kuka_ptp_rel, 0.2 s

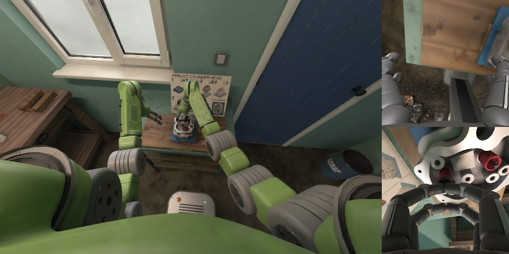R joints -26 31 29 39 157 108 8, 603 110 142, 8 25 -96, -96 26 -1, 0, tips 18 -7 131, 18 6 131, -18 7 131, -18 -6 131. L joints 14 -15 85 36 132 131 -143, 508 309 181, 3 1 -100, 16 -99 -1, 126, tips 19 83 142, 18 -82 142, -18 -82 142, -18 82 142. Torso joints 834. Base. Head 5 58. Camera 103 8 816, 53 5 -85, 9 -100 0

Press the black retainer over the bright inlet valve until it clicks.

R: PTP_REL {A1 0.04, A2 0.66, A3 -1.32, A4 -0.54, A5 0.79, A6 -1.59, A7 0.50}
R: SET_middle({middle_x 0.0, middle_y -1.0, middle_z 0.2})
L: PTP_REL {A1 0.00, A2 0.18, A3 -0.13, A4 -0.10, A5 0.02, A6 -0.04, A7 0.03}
